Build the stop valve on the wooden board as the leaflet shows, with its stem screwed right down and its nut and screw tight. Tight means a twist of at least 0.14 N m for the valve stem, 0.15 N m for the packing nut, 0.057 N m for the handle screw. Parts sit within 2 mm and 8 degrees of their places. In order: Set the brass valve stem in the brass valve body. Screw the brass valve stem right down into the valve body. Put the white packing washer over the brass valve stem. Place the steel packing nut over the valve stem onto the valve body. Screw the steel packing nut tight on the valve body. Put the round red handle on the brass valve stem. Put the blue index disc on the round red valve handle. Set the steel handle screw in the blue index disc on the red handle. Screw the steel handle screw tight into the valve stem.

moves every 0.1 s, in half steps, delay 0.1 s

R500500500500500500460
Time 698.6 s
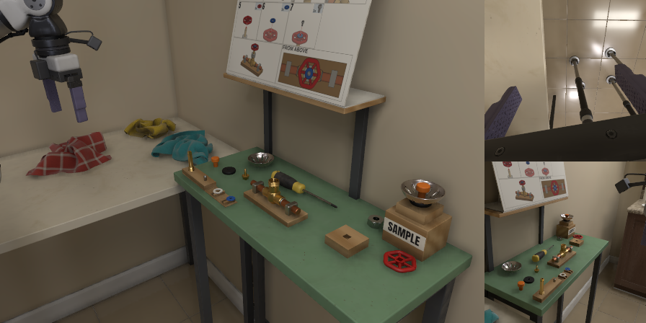C525 R405560450499600500574500432110e327543434

R513506510500492500460e501476496
R533516522500478500460e504442491
R556526539500462500500e522434507
R573536552500450497500e549450532
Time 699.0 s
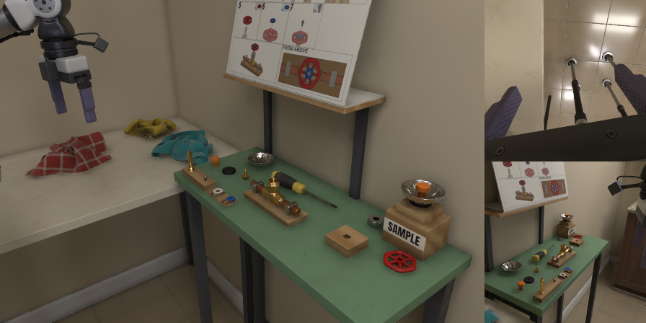C525 R410562453499600500580501440101e327537433

R586542562500442497460e563468550
R589544564501440498460e572474554
R591544566501438498466
R591544566501438498500
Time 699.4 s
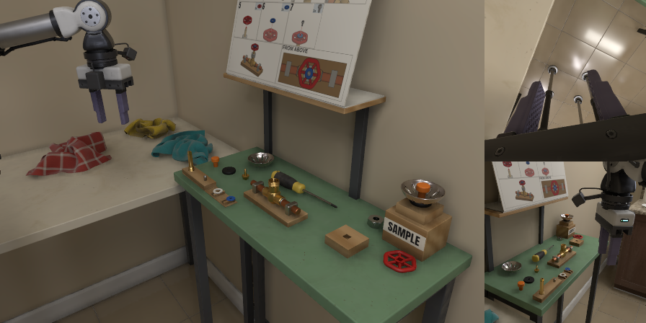C525 R426571465500600499597500475044e339529441

R591544566500438500500
R591544566500440500500
R589546564501440498500
R588548563503440500500
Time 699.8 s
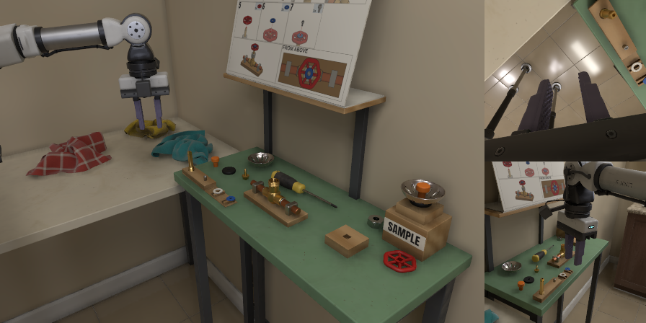C525 R445579479499600499598501518031e356527452

R581552558503444500500
R573558550501452498500
R549556534501466498500
R527548518501482498500
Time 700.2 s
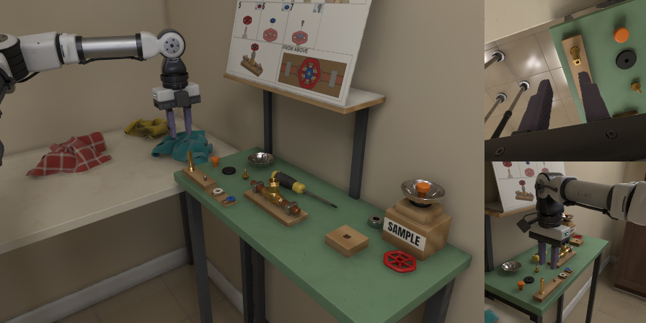C525 R460590489500600499586500552031e373530459

R510530507
R504514501
R500504500500500500500
hold
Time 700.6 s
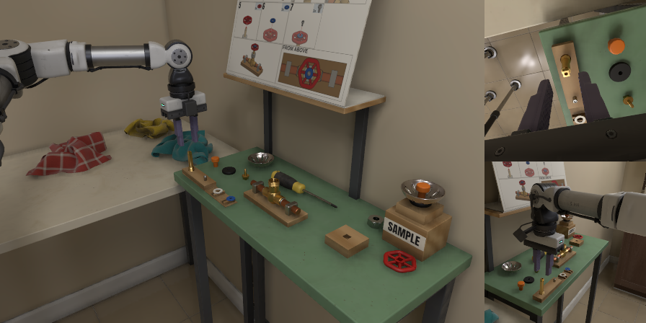C525 R462595491500600500583500556031e376534461

hold
R500502500
R502518501
R503536502500502500500
R504546501
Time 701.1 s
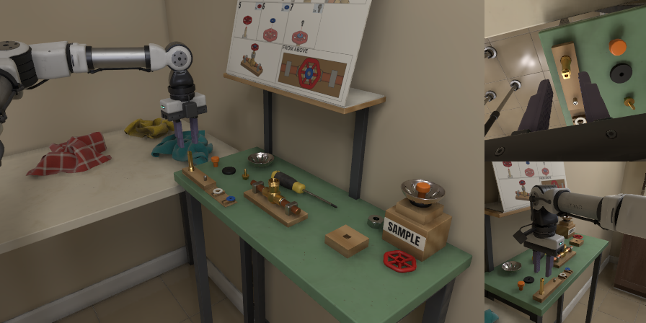C525 R462598491500600500583500556031e377534461

R503548500
R500548500
R500546500
R500538500
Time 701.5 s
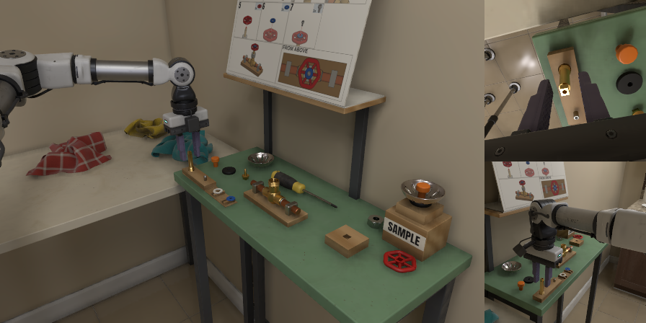C525 R462607491500600500583500555031e377539462

R498528499
R500516500
hold
R500502500
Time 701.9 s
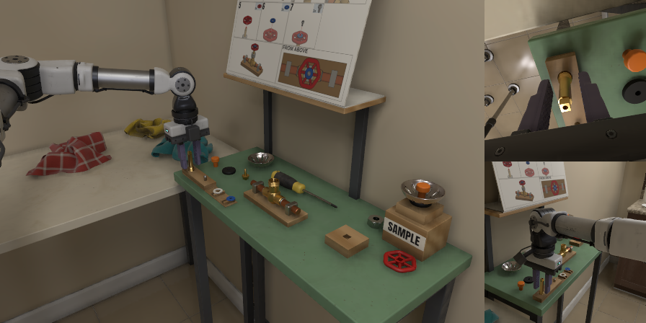C525 R462613491500600500583500555031e377542462

hold
hold
R500500500500500500468
hold
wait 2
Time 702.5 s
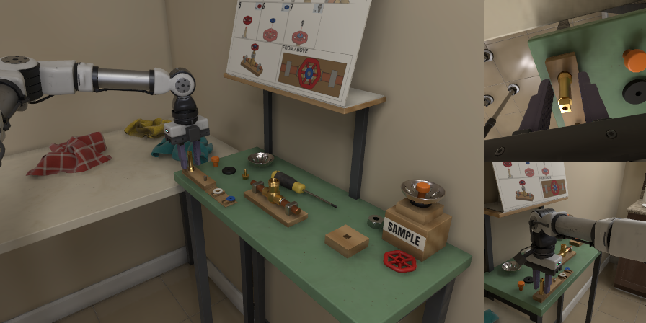C525 R462613491500600500583500555023e377542462

hold
hold
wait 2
R500474500
R506446495
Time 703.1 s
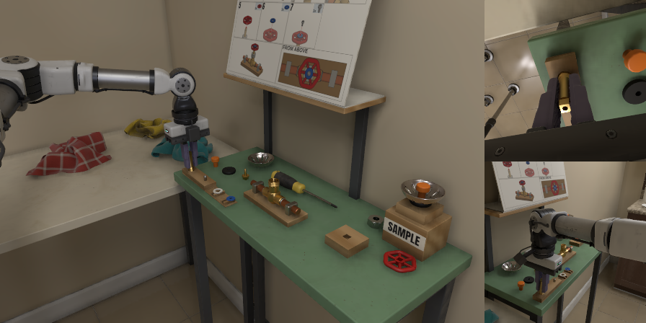C525 R462613491500600500583500555011e377542462

R529430474
R555436446
R576452429
R583466422
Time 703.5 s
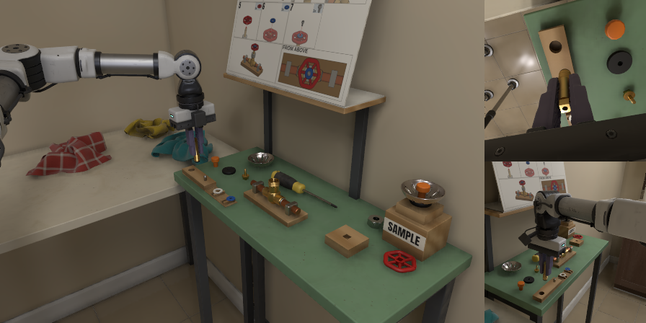C525 R470600484500600500583500555011e380536462

R586474419
R587476418
R587478418
R586480419500498500500
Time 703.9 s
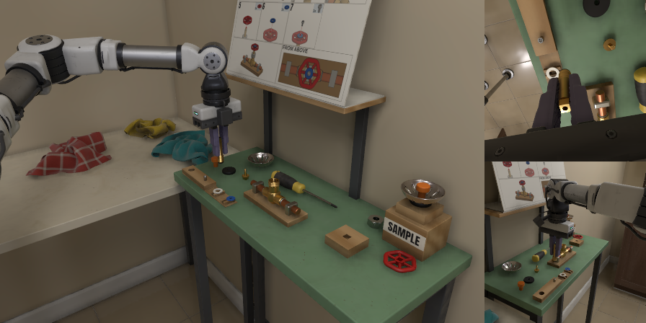C525 R487594468500600500583500555011e395532462

R587480420
R587482420
R584488428
R577496440
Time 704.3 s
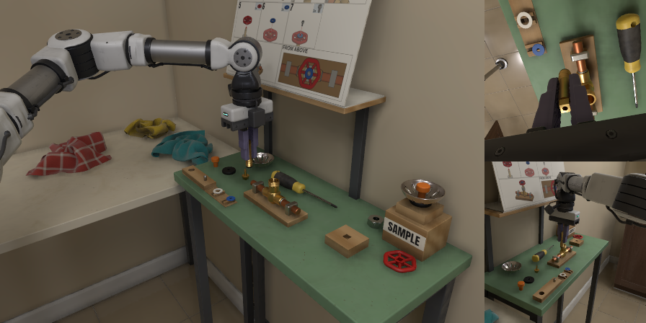C525 R505591451500600500583500556011e412530459

R560506463
R540512480
R519510494
hold
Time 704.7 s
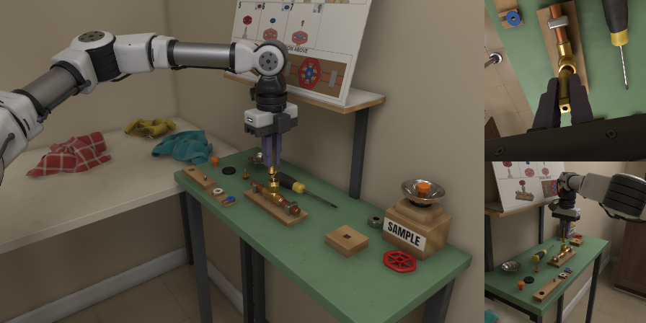C525 R516592444500600500583500556011e425531456

R502500501
hold
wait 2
R498512499
R500520497
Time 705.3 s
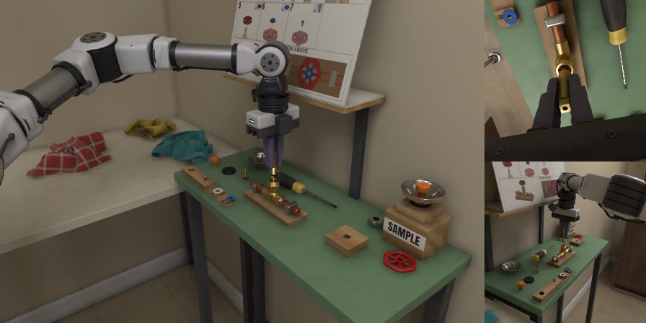C525 R516592444500600500583500556011e426531456

R500518497
hold
R500500500
hold
hold
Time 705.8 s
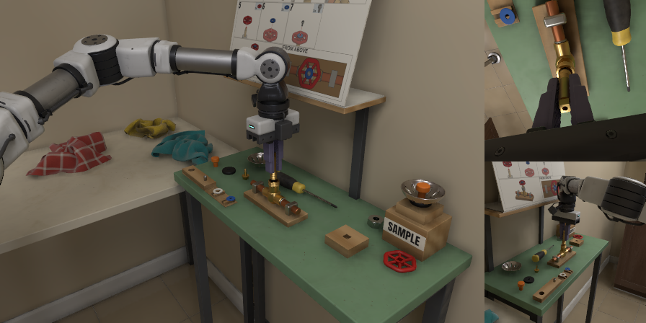C525 R516595444500600500583500556011e426533456

R500502500
R500506500
R500510500
R500512500
R500512500
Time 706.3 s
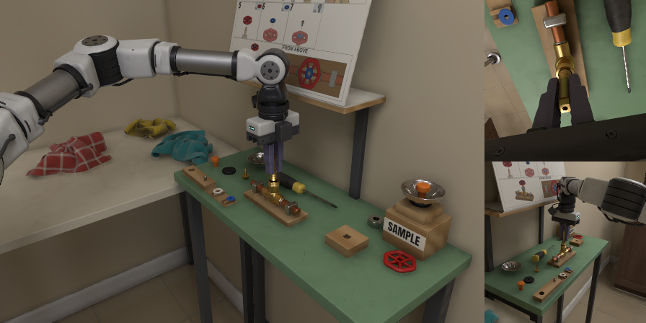C525 R516596444500600500583500556011e426533456

R500512500
R500512500
R500512500
R500508500
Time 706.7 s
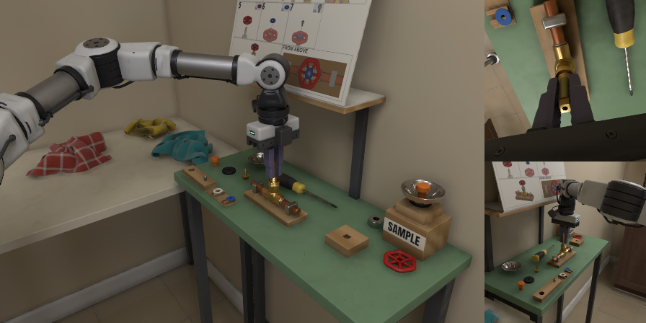C525 R516599444500600500583500556011e426535456

hold
hold
R499504502500512500500
R499504502500532500500
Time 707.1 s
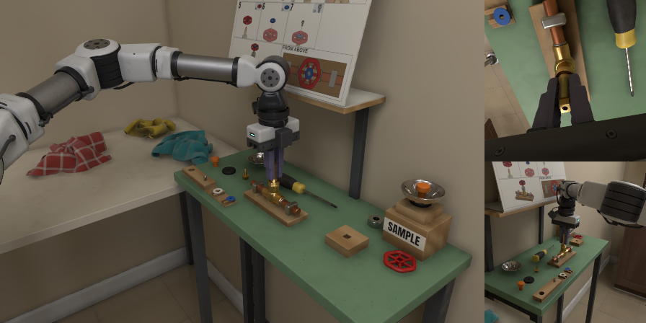C525 R516600444500600500583500556011e427535456

R499504502500564500500
R499504502500592500500
R499504502500608500500
R499504502501614498500
